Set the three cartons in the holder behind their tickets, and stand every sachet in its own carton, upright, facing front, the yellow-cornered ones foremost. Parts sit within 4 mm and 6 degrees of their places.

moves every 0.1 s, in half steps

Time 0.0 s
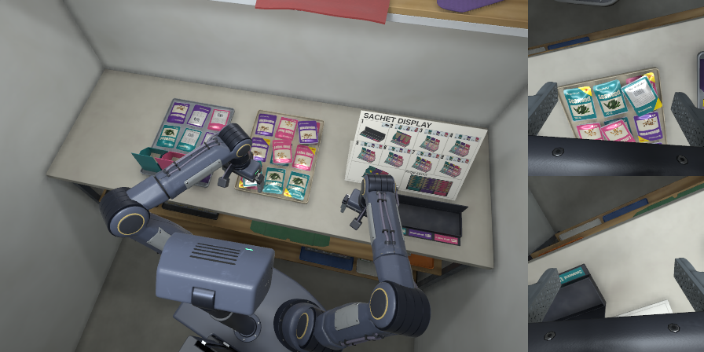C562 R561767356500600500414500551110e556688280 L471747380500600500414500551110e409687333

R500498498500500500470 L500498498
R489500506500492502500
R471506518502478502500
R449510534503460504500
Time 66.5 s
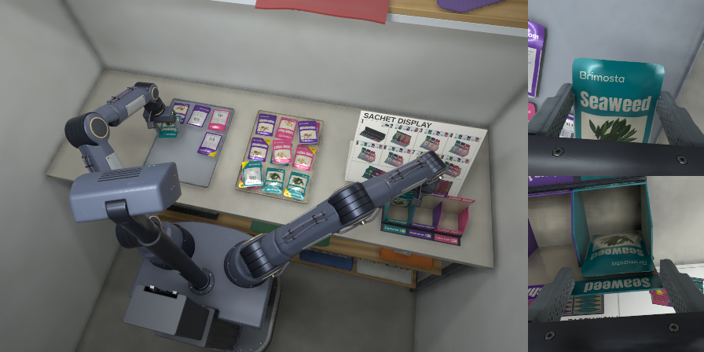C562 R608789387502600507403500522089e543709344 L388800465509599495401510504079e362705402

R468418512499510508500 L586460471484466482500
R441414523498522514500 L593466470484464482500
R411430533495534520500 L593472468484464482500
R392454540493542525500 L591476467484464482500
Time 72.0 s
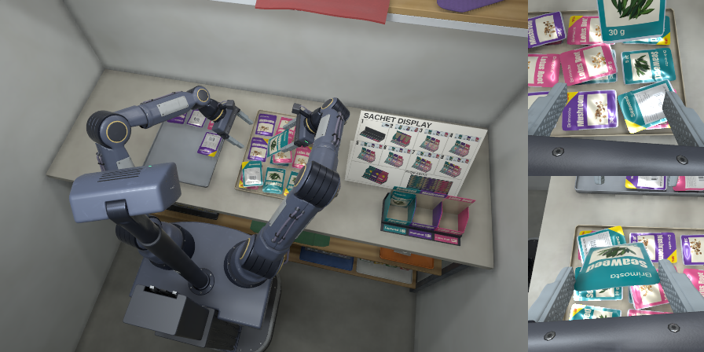C562 R505762427435576507507497600079e521694351 L466775442563576485466510407092e381698398

R612470442507458479500 L402532558532536516500
R617476439509454479500 L399536562532538518500
R617482441511454479500 L403536560530540518500
R617488441511454479500 L403536560528540518500
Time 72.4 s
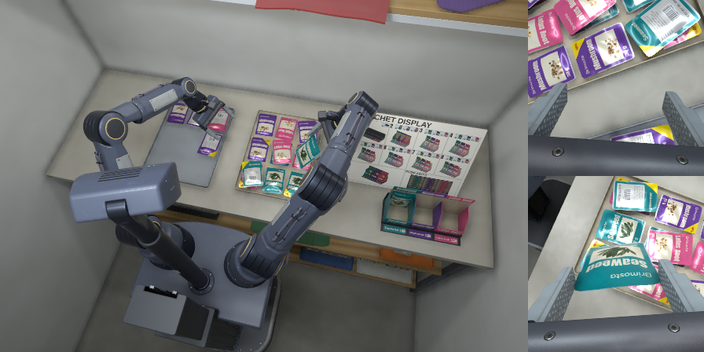C562 R530757415447585494475491596079e524696350 L446782455549586488439524424092e377701402

R621492441513452479500 L401536562528542520500
R621496441512452481500 L401536562526544519500
R621502441512450481500 L401536562524544519500
R620506443514450482500 L401536562520544519500
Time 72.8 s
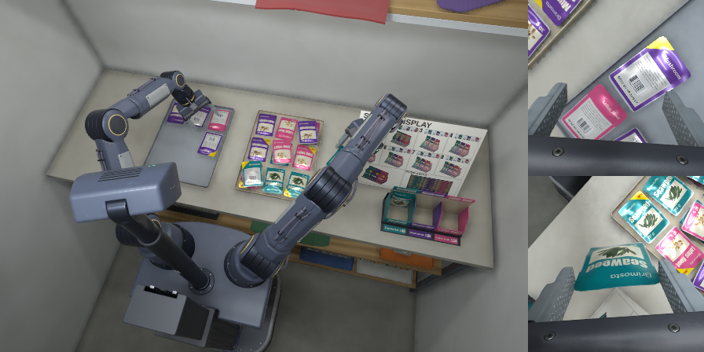C562 R556756403463592487443488581079e528698349 L425790469534594492416526453092e374707407

R622512445515450480500 L401534564519544521500
R618516449515452480500 L405532562518544520500
R618520447515452480500 L403532562515546522500
R620524449517454480500 L403534562513546522500
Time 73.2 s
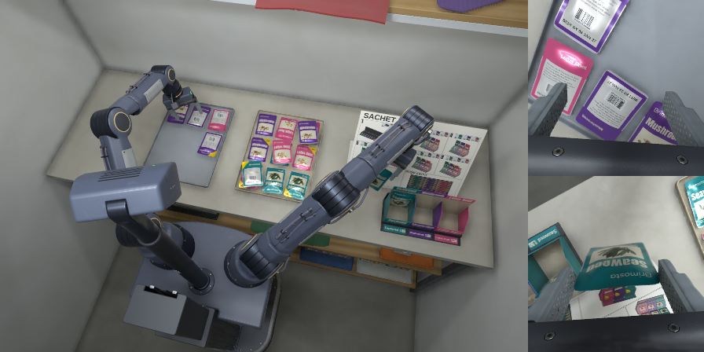C562 R582759392481597488417490554079e534701348 L404798483517599495402516487092e373715414

R613526454515456480500 L412530557512540520500
R602526459514460482500 L423524550510536517500
R583524466512466483500 L436518540506530515500
R559518477508476487500 L454514528505522511500
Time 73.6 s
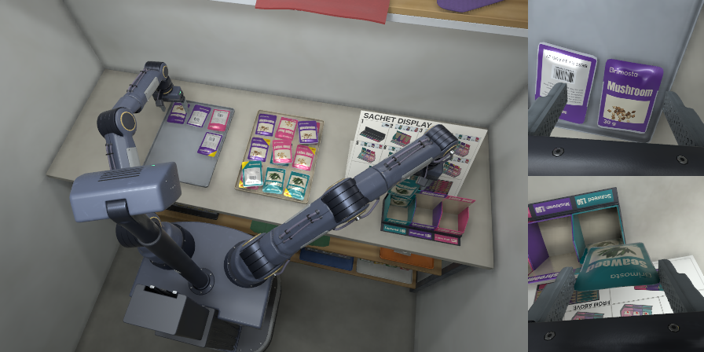C562 R603765384496600495404497527079e539705345 L387803494503600499401503515092e372724420

R532510488505486493500 L474508515503512506500
L489502505
R500498498500500498500
R498498498
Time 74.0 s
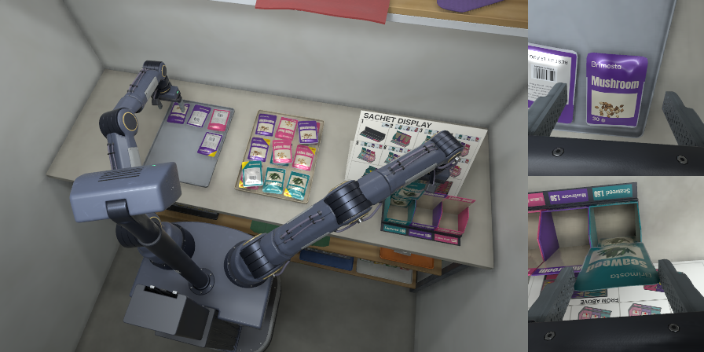C562 R608766382499600497402500521079e541706344 L384804496500600500402500520092e372726421

R498502498 L500502500500500500491
R498514500 L503522510
R498530502 L505544521
R498548502e511506495 L503558521
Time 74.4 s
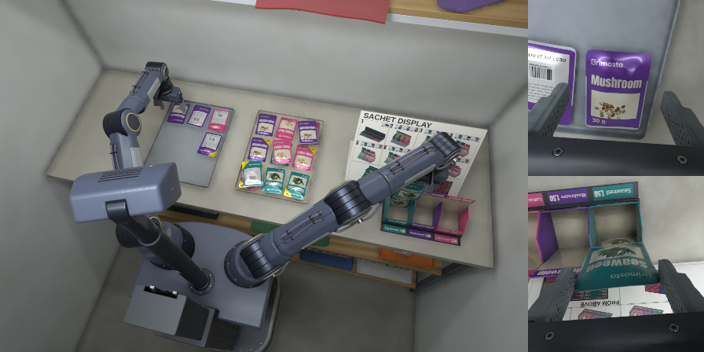C562 R608770383499600496402500522079e541706344 L384809499500600500402500520083e374730424

R498560500 L502558512
R498570500502500500500 L499546504
R500574502 L498532500
R499570504 L498520500
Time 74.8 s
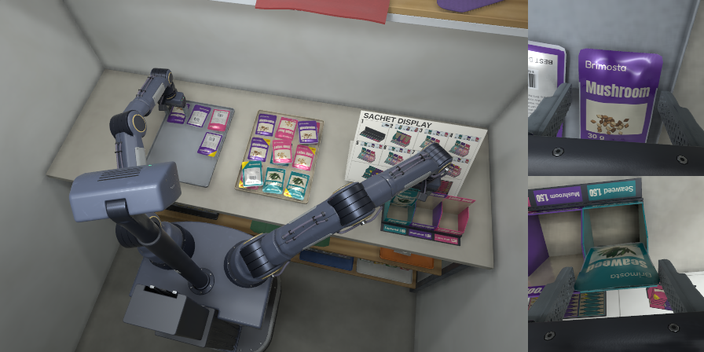C562 R608785383499600497402500522079e544709344 L385820501500600500402500520083e375736427

R498558504 L498510498
R498546502 L496504498
R500530500 L494500499
R498522500 L496502499
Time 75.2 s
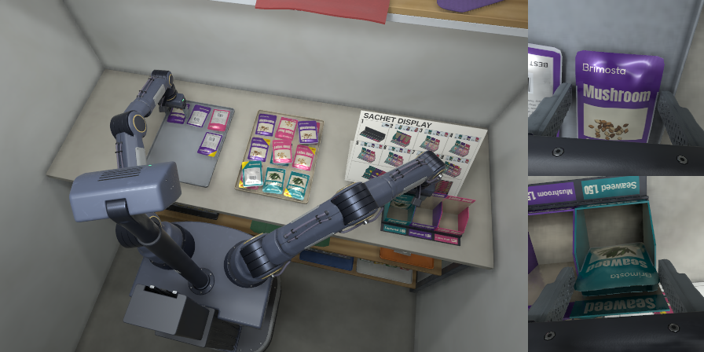C562 R608796384499600497402500522079e546712346 L384821501500600500402500520083e374737427

R498516500 L498506498
R498510500 L498508498
R498506498 L498506498
R498502498 L498504498
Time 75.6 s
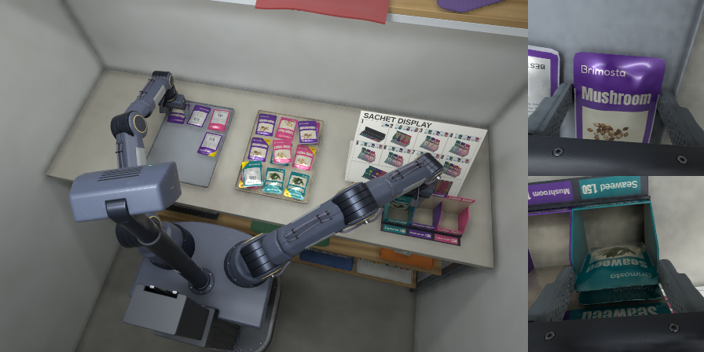C562 R608798384499600497402500522079e546713346 L385823501500600500402500520083e374738427

hold
hold
L498500500500498500492
hold
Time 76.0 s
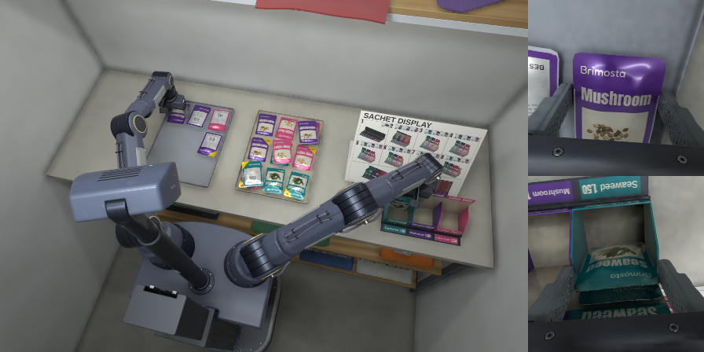C562 R608798384499600497402500522079e546713346 L384823501500600500402500520083e375738427

hold
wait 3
L498498498500500500495
hold
hold
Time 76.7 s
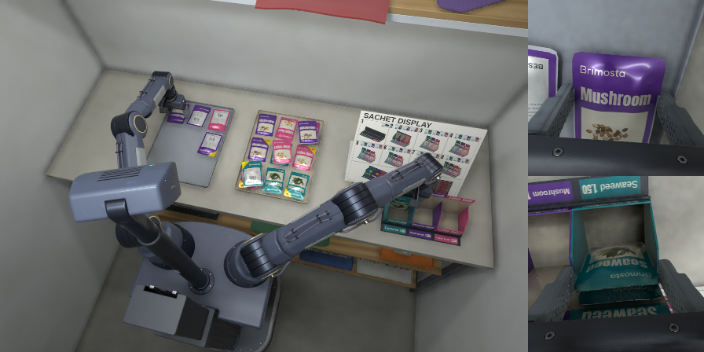C562 R608798384499600497402500522079e546713346 L384823501500600500402500519079e375738427

R498498498
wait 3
R498498498500500500503 L500480498
L500456498
L503434494500500498500
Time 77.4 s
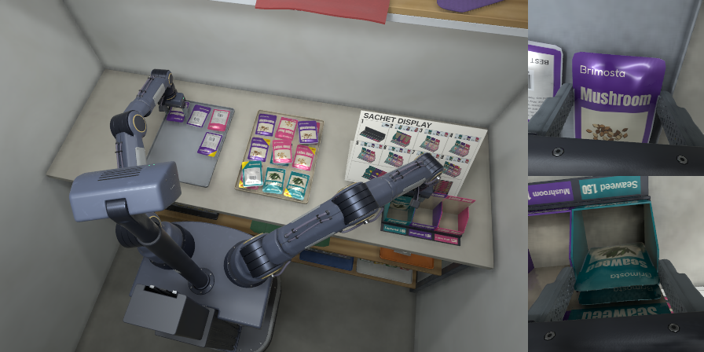C562 R608798384499600497402500522079e546712346 L385819501500600500402500519079e375736427

R498496500 L507422489498496498500
R498480500 L530418474497488494500
R498460500 L552422458495478489500
R494436499500502500500 L570438445494470487500
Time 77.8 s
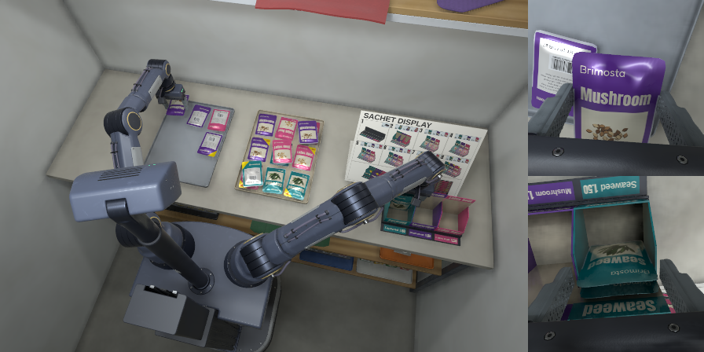C562 R608795384499600497402500522082e546711346 L391802496504600498401504511079e375725421

R481424506500508502507 L581452438492466485500
R443436523497522510500 L583466438490464485500
R404448540494538517500 L587470435488462482500
R379464549493546521500 L589474435488462482500
